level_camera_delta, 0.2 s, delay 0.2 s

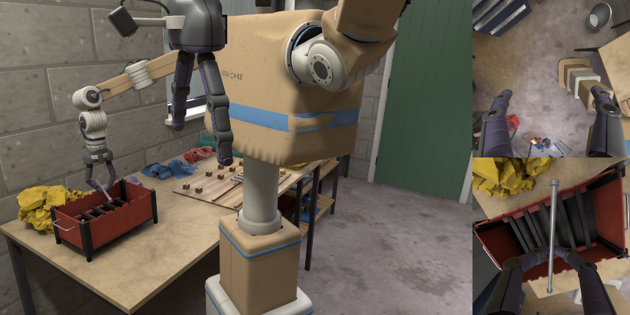R -449 497 1060, 1 100 0, 83 0 56, 3, tips 0 -10 146, 0 10 146. L -45 112 394, 0 100 0, -46 0 89, 126, tips 0 75 146, 0 -74 147. Base. Camera 672, 0 34 94, 100 -1 0

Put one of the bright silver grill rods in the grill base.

R454510425500459501497t500505497i500492497 L500500499500500500500 B500500500
